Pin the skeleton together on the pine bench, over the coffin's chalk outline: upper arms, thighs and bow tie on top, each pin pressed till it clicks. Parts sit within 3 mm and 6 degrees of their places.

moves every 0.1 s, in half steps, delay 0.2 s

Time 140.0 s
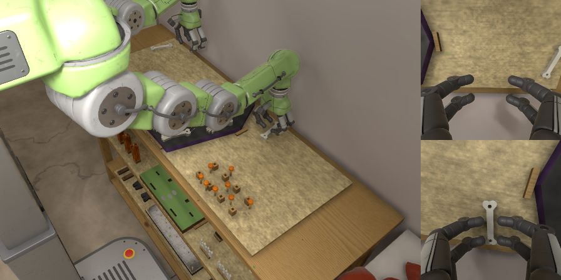C547 R555719469500600500426500567019t518483631i518518631m482517630r482482630e503646412 L484700563500600499441501581055t519535636i518464635m482464636r482535636e439637499

hold
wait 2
L500498494
hold
L501496494
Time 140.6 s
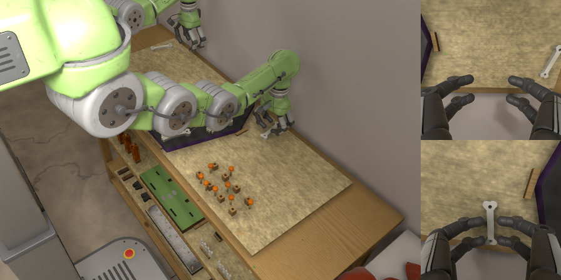C547 R555719469500600500426500567019t518483631i518518631m482517630r482483630e503646412 L485700563500600500441500581055t519535636i518464635m482464636r482535636e439637499

hold
hold
L497498495
hold
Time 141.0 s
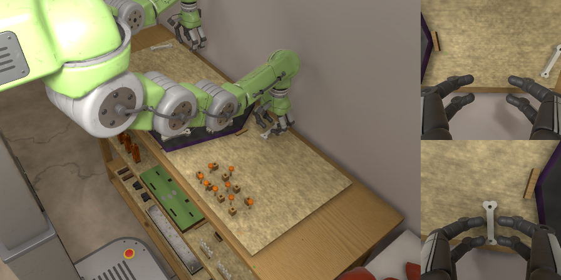C547 R555719469500600500426500567019t518483631i518518631m482517630r482482630e503646412 L485700562500600500441500581055t519535636i518464635m482464636r482535636e440637499

hold
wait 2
R500502494
R500508494
R497512495
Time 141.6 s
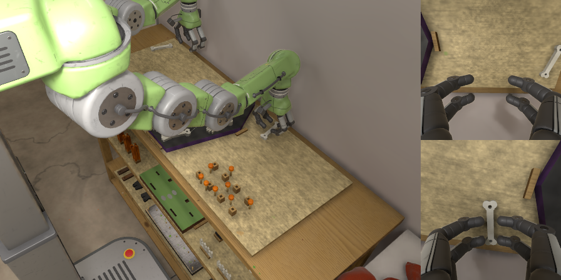C547 R555719469500600500426500567019t518483631i518518631m482517630r482483630e503646412 L485700562500600500441500581055t519535636i518464635m482464636r482535636e439637499

R497514495t500504500i500497500m500498500r500502500
R499512496t500506500i500495500m500496500r500505500
R499508496i500495500m500496500
Rt500504500i500495500m500495500r500505500
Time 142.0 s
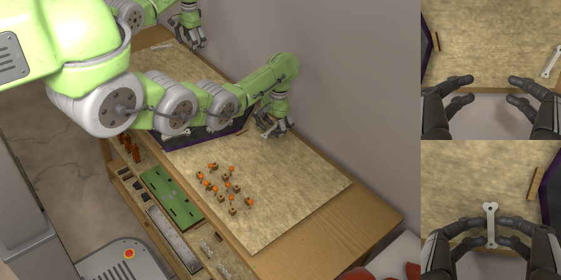C547 R555722468500600500426500567013t518486631i518515631m482516630r482484630e503645412 L485700562500600500441500581055t519535636i518464635m482464636r482535636e439637499

Ri500495500m500496500r500505500
Rt500498500i500500499m500498500r500505500
Rt500500499i500497498m500498499r500502499
Rt500503497i500494496m500495497r500504497
